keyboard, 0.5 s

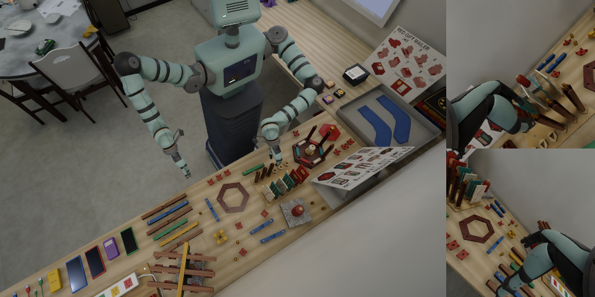R -226 973 389, 0 100 0, 51 0 -86, 81, tips 13 -10 103, 18 89 104, 3 90 105. L 210 1051 446, 0 100 0, -50 0 86, 18, tips 12 -18 104, 13 -61 105, 5 -36 63. Base. Camera 2052, -4 90 44, 100 4 0

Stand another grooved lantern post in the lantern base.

L> d2 f13 w2
